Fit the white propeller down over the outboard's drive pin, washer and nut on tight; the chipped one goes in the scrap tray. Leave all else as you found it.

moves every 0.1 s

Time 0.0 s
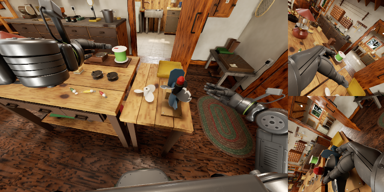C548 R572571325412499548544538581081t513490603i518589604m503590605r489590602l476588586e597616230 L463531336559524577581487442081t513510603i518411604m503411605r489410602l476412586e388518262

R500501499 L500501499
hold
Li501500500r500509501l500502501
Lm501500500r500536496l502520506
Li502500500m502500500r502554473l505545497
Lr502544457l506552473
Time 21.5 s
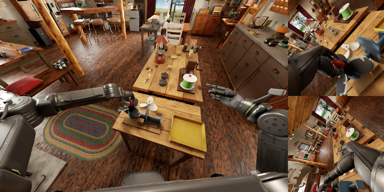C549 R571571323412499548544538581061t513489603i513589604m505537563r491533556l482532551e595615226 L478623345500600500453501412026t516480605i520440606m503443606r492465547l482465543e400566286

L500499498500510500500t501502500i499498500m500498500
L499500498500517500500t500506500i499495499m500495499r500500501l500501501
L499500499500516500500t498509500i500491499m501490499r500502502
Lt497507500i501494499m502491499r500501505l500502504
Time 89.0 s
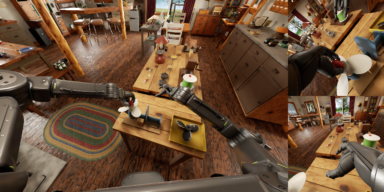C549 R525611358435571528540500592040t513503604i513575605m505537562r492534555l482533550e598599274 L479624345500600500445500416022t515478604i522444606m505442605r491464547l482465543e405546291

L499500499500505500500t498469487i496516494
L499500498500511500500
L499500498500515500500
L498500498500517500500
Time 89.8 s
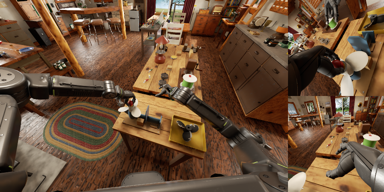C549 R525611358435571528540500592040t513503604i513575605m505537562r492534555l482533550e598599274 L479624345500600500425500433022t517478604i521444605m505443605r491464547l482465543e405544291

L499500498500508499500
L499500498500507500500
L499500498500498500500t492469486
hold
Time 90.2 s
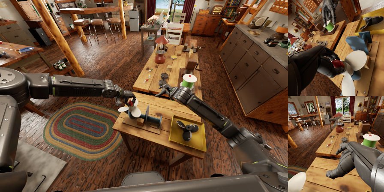C549 R525611358435570528540500592040t513503604i513575605m505537562r492534555l482533550e598599274 L479624345500600500421500439022t517478604i521444605m505443605r491464547l482465543e405544291

hold
hold
L499500498
L499500498500503500500t492469486
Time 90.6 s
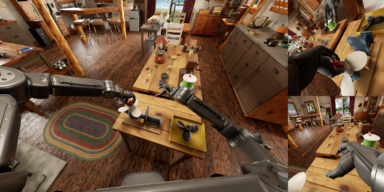C548 R525611359435570528540500592040t513503604i513575605m505537562r492534555l482533550e598599274 L479624345500600500424500435022t516478604i521444605m505443605r491464547l482465543e406543292

L499500498501507500500
L499500498501511500500
L499500498500514500500
L499500498500516500500t491469486
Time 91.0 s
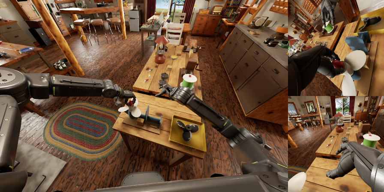C548 R525611359435570528540500592040t513503604i513575605m505537562r492534555l482533550e598599274 L479624345500600500418500443022t516479604i521445605m505443605r491464547l482465543e405544291

L499500499500516500500
L499500498500498500500
Lt489469486
hold
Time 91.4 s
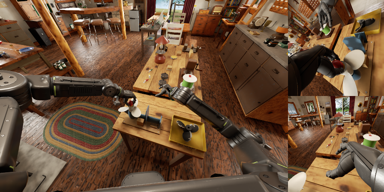C548 R525611359435571528540500592040t513503604i513575605m505537562r492534555l482533550e598599274 L479624345500600500416500446022t516478604i521445605m505442605r491464547l482465543e405545291

hold
hold
Lt493474490i497512496m500513495
L499499499t496490498i499505499m500505499
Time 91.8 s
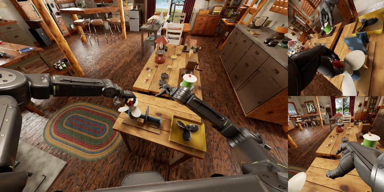C548 R525611359435571528540500592040t513503604i513575605m505537562r492534555l482533550e598599274 L479624345500600499417500444022t515479604i521445605m504442605r491464547l482465543e405544292

Lt500501500i500499500m500499500
Lt500501500
L498499498t499501500i500498500m500498500
L499498498t498501500i500498500m500498500
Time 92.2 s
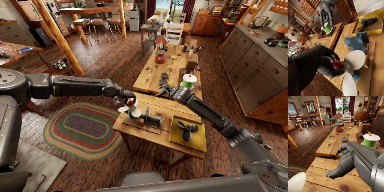C549 R525612358435571528540500592040t513503604i513575605m505537562r492534555l482533550e598599274 L479624345500600500417500445028t516482605i521442605m504440605r491464547l482465543e405544291

L499494497t498504500i500495500m500495500r500500501l500500501
L499489497t497510499i499488500m500490500r500501503l500500502
L499478497t498514499i499485500m501486500r501503504l500501503
L497470498501500499500t498516500i499483500m501483500r500501505l501502505
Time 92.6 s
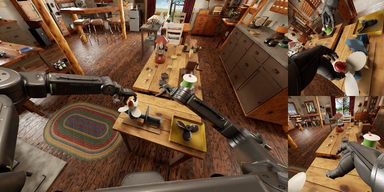C549 R525612358435571528540500592040t513503604i513575605m505537562r492534555l482533550e598599274 L479619345500600500417500445051t513493604i521429606m505428606r492466550l482466545e404543290

L488469498504496497500t499512500i499488500l500501503
L476474498508492494500m500494500r500501503l500500502
L463483498510489491500r500500502l500500501
L453491498511488490500r500500502l501501502e464513470
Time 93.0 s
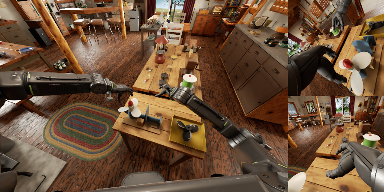C549 R525612358435570528540500592040t513503604i513575605m505537562r492534555l482533550e598599274 L473611345505600507421509439069t513502604i520420606m505419606r492467554l482467548e397539284

L446495499512488490500
L442497500512487490500r500500501l500500501
L441498500512487490500
L441498500512487490500
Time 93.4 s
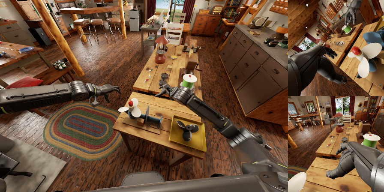C549 R525612358435571528540500592040t513503604i513575605m505537562r492534555l482533550e598599274 L453609346516596524434528430070t512502604i520420606m505419606r492466555l482467550e383546269

L442498500512487490500
L445498500511488491500
L452500500511489491500
L461501500509490492500
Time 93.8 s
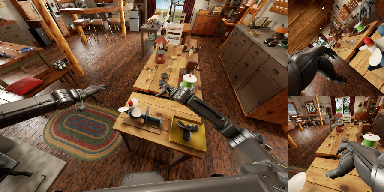C548 R525612359435571528540500592040t513503604i513575605m505537562r492534555l482533550e599599274 L436609348522590538448544427070t512502604i520420606m505419606r492466555l482467550e375554255

L474502500506493495500
hold
hold
L498501499
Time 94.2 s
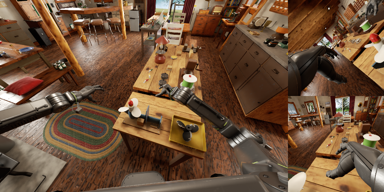C549 R525612359435571528540500592040t513503604i513575605m505537562r492534555l482533550e599599274 L432609348523587543453548426070t512502604i520420606m505419606r492466555l482467550e373558250

hold
hold
hold
hold
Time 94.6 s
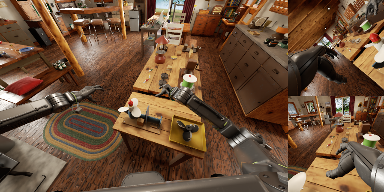C549 R525612359435571528540500592040t513503604i513575605m505537562r492534555l482533550e598599274 L431609348523587543453548426070t512502604i520420606m505419606r492466555l482467550e373558250

hold
hold
hold
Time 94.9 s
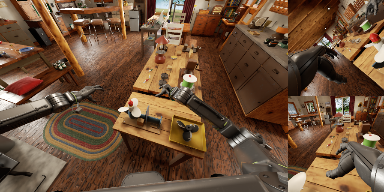C549 R525612359435571528540500592040t513503604i513575605m505537562r492534555l482533550e598599274 L431609348523587543453548426070t512502604i520420606m505419606r492466555l482467550e373558250

hold
hold
hold
hold
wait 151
done
